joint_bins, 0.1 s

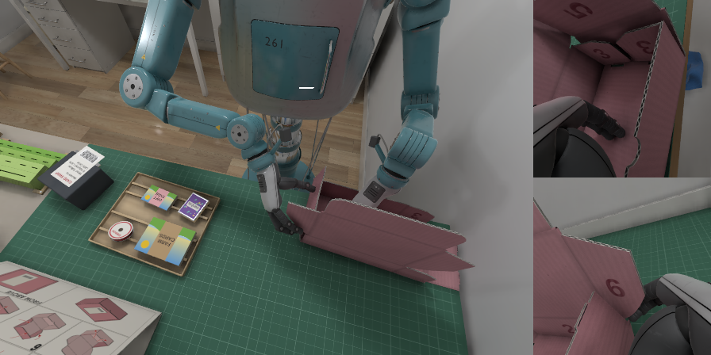R joints 49 23 -76 106 17 -52 125, 447 81 108, 1 84 -55, 94 -20 -29, 88, tips 15 -5 124, 21 98 125, 4 98 125. L joints 9 27 -13 118 28 -90 -20, 391 250 31, -9 29 -95, -73 63 26, 94, tips 17 8 122, 21 -95 126, 4 -105 125. Torso joints 378. Base. Camera 688 26 630, -51 -7 -86, -16 99 1

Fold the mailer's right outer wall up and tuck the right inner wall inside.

122 118 128 127 107 112 136 231 128 128 128 128 128 128 128 128 128 128 128 128 128 128 128 128 254 128 128 128 128 128 128 128 128 128 128 128 128 128
